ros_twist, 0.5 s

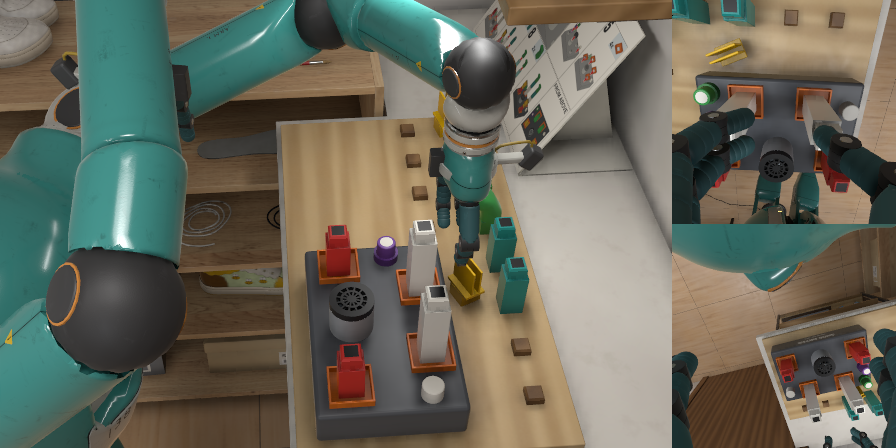R 216 44 401, 0 0 -100, 0 100 0, 126, tips 0 -75 146, 12 74 147, -12 74 147. L 526 164 237, 0 1 -100, 21 -98 -1, 43, tips 0 31 145, 12 -30 147, -12 -30 147. Base. Camera 495 -622 1030, -10 70 -71, 99 14 0

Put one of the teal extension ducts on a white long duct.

right_twist: {linear: {x: 0.000, y: 0.000, z: 0.000}, angular: {x: 0.00, y: 0.00, z: 0.00}}
right_gripper: {position: 0.126}
right_thumb: {thumb_x: 0.000, thumb_y: 0.000, thumb_z: 0.000}
right_index: {index_x: 0.000, index_y: 0.000, index_z: 0.000}
right_middle: {middle_x: 0.000, middle_y: 0.000, middle_z: 0.000}
left_twist: {linear: {x: 0.139, y: 0.147, z: -0.102}, angular: {x: -0.01, y: -0.01, z: 0.02}}
left_gripper: {position: 0.043}
left_thumb: {thumb_x: 0.000, thumb_y: 0.000, thumb_z: 0.000}
left_index: {index_x: 0.000, index_y: 0.000, index_z: 0.000}
left_middle: {middle_x: 0.000, middle_y: 0.000, middle_z: 0.000}
cmd_vel: {linear: {x: 0.000, y: 0.000}, angular: {z: 0.000}}
